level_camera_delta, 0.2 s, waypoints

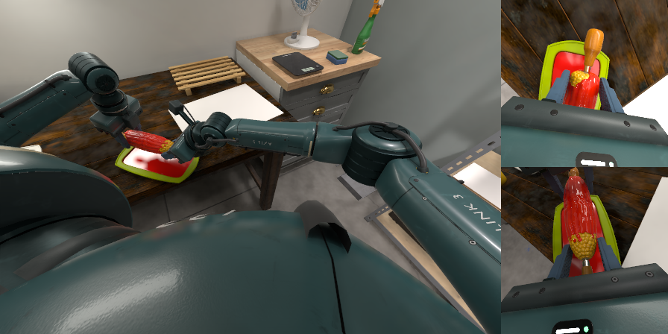R -235 369 340, -78 57 25, 30 0 95, 45. L -368 363 382, -24 96 12, 31 -4 95, 50. Camera 440, 0 80 59, 100 0 0

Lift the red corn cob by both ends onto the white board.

R504494505500501500490 L506495507500501499490
